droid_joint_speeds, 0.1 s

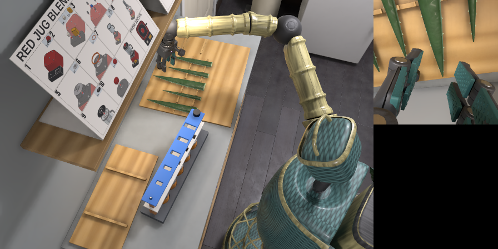R joints 122 34 66 81 -69 -85 48, 867 -194 995, 13 -2 -99, 10 99 -1, 44. Torso joints 434. Base. Camera 145 605 2223, 31 -41 -86, -80 -60 0

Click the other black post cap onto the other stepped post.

[-0.24, 0.00, 0.06, -0.26, -0.14, 0.14, -0.87, 0.60, 0.003, 0.000, 0.000, 0.00]
